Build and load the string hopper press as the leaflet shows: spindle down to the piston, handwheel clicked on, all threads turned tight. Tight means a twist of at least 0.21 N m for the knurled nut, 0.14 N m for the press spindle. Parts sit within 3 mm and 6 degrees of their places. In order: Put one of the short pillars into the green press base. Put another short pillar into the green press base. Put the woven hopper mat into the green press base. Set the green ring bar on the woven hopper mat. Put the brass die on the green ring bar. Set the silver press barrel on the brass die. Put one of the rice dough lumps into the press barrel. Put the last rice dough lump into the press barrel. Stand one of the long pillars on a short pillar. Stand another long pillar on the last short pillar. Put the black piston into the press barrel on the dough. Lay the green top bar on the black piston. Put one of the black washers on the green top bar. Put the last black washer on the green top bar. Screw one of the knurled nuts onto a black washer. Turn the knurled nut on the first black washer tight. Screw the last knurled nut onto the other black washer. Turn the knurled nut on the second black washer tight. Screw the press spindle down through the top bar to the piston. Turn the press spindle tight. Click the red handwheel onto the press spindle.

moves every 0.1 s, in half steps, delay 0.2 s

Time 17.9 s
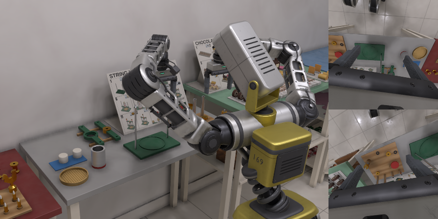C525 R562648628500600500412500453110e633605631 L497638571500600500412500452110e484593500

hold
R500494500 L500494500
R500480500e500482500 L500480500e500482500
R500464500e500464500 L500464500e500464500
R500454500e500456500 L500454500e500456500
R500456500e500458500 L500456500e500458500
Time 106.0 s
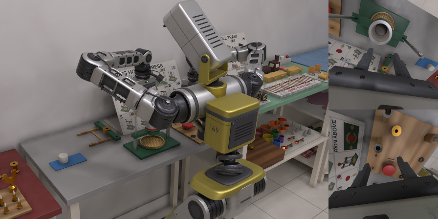C525 R540686674499600500593500463068e611617675 L478666620501600500434500425051e437603562

L419534459500466500500
L419534452500466500500
L420536449500466500500e484522430
L418534448498466501500
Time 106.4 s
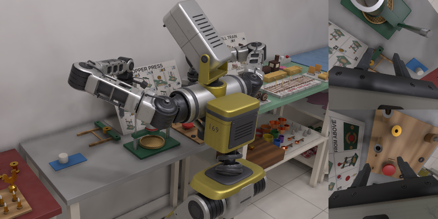C525 R540686674499600500593500463068e611617675 L458675615501600500458500409051e430611546

L418532448498466501500
L418536448500466500500
L420536449501464502500
L420534449500464503500
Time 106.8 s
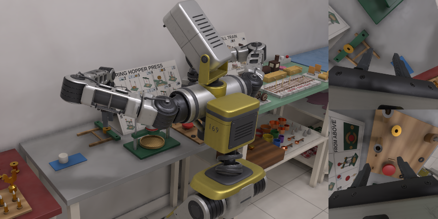C525 R540686674499600500593500463068e611618675 L442682605501600500480500402051e429615535

L420534449498466501500e503520453
L418534448500466500500e505516459
L418534448500466500500
L420534449500468500500
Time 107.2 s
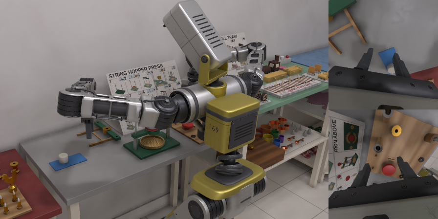C525 R540686674499600500593501463068e611617675 L423690592501600500509500400051e429622521

L425532453498468501500
L439526463500474503500
L456518473501482502500
L477508485500490500500
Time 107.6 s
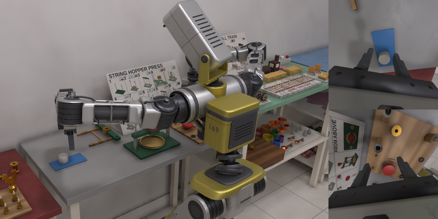C525 R539686674499600500593500463068e611617675 L408697583501600500531500405051e430625516

hold
L501500502
hold
hold
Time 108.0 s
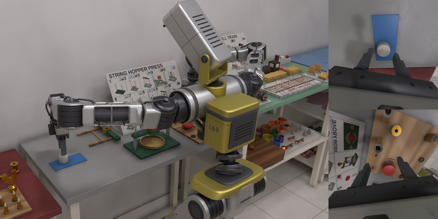C525 R540686674499600500593500463068e611617675 L402699579501600500539500408051e430626515

hold
L499524498500500500512
L498546497
L499548496
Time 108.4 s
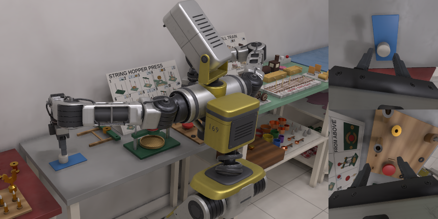C525 R540686674499600500593500463068e611617675 L402700579500600500539500408056e430626515

L500534500
L500516500
L500504500
L500500500
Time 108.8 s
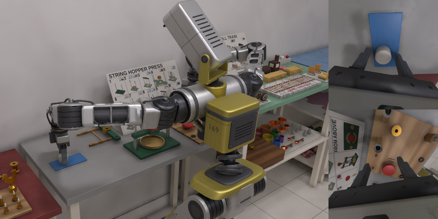C525 R540686674500600500593500463068e611617675 L401709579501600500539500408063e429629517

hold
L500500500500500500471
hold
hold
hold
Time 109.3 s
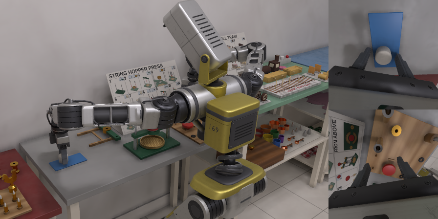C525 R540686674500600500593500463068e611617675 L401709578500600500539500408037e429629517

hold
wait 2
L500500500500500500497
L500500500500500500496
L500500500500500500490
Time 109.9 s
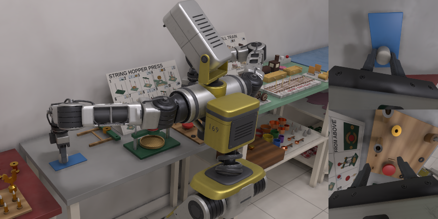C525 R540686674500600500593500463068e611617675 L401709578500600500539500408034e429629517

hold
L500500500500500500504
hold
L500500500500500500497
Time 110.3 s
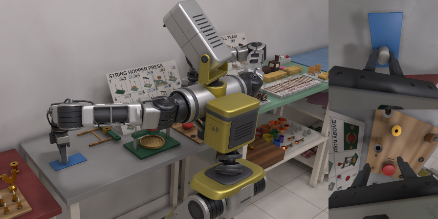C525 R540686674499600500593500463068e611617675 L401709578500600500539500408034e429629517

hold
hold
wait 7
L500476500
L501452502
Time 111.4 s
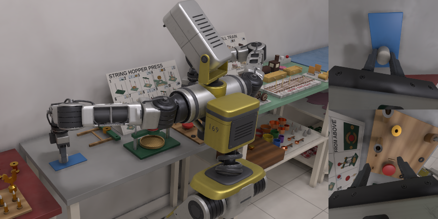C525 R540686674500600500593500463068e611617675 L401709578500600500539500408031e429629517

L511442509500506500500
L524444520500512500500
L543446536500522500500
L558446550500532500500
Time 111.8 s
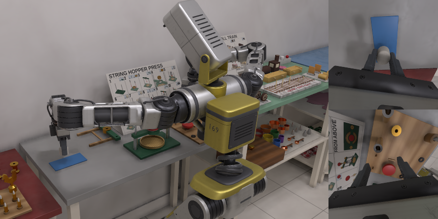C525 R539686674500600500593500463068e611617675 L404698581500600500535500406031e430627515

L565448557500536500500e494472533
L566448558500536500500
L567448556499534498500
L567448556499534498500
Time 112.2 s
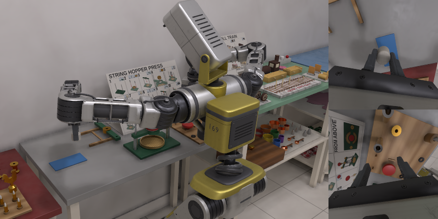C525 R540686674500600500593500463068e611617675 L417686592500600500510500401031e429621521

L568450554500536500500
L572456549500536500500e502468548
L575460543500534500500e505468545
L578464537500534500500e507472544
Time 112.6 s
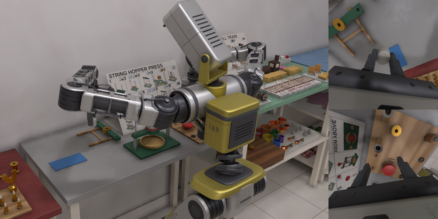C525 R540686674500600500593500463068e611617675 L432675604500600500484500401031e429615532

L584468531500536500500e507476544
L587472526502536499500e509476543
L591480521500534497500
L594484519499534498500
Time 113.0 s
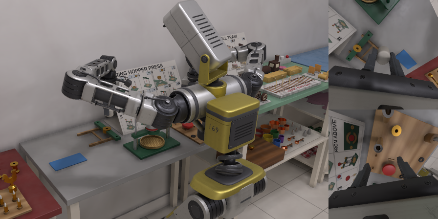C525 R539686674499600500593500463068e611617675 L448669610499600500461499408031e430611539

L598486513500536500500
L600488510500536500500
L596490507502534499500e524478554
L592490508500532497500e528476553
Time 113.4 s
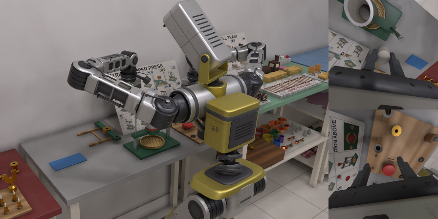C525 R540686674500600500593500463068e611617675 L469665614499600500438499421031e432606550

L573492506499526498500
L553494506500518500500
L528496502502510499500
hold
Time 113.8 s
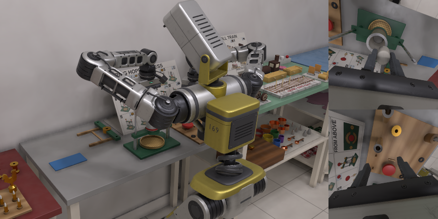C525 R540686674500600500593500463068e611618674 L487663615499600499423499436031e438602561

L500500500
hold
hold
hold
L508500501
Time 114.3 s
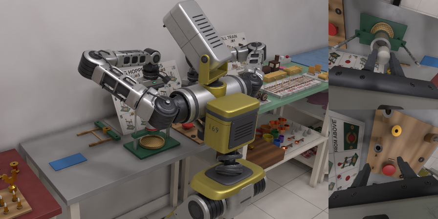C525 R540686674499600500593500463068e611618674 L489663615500600500421500439031e439601563

L518504502
L516514501
L506522501
L500526500
L500524500
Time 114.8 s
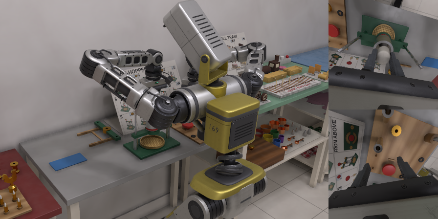C525 R540686674499600500593500463068e611618674 L492665615500600500421500439031e440601566

L500514500
hold
L500500500
hold
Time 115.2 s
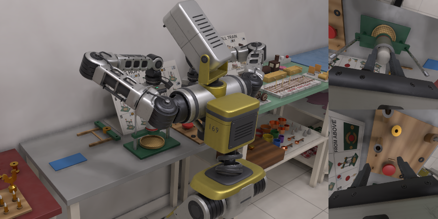C525 R540686674499600500593500463068e611618675 L492669615500600500421500439031e439603567

L500500500500500500519
hold
hold
hold
hold
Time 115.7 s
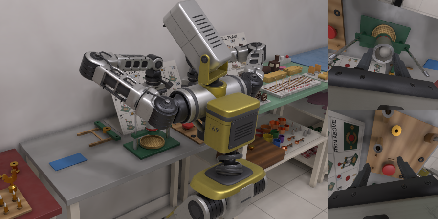C525 R540686674500600500593500463068e611618675 L492669615500600500421500439050e439603567

hold
hold
R501500504517500493474 L500474500
R503500508537500486500 L496452501
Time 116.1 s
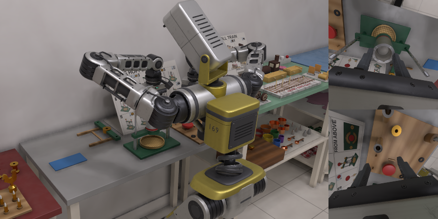C525 R540686674500600500593500463068e611618675 L492669615500600500421500439050e439603567

R505496511554500479500 L473456500
R506494515563502475500 L448476500
R503492515565502473500 L424500503e477512457
R502492513563500475500 L409520504
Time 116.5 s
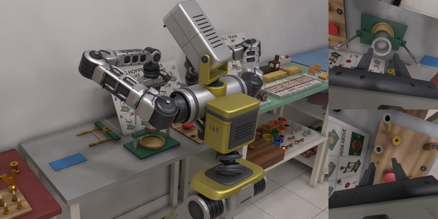C525 R540685676511595530593500463042e604614675 L488661616500600500421500439050e439601564

R503492510551500478500e401484492 L406532503
R502494506536500484500 L408542502
R502494503520500493500 L411548502
R502498499508500497500 L414554503
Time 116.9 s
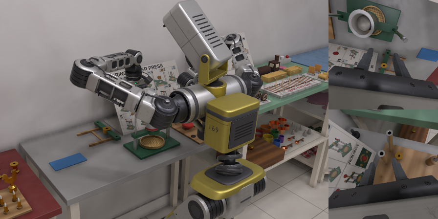C525 R541684679526571565593500463042e583609675 L469666616501600500421501439050e434606554

R500500500 L414556503
L414554503
L414554503e492524486
L415554504
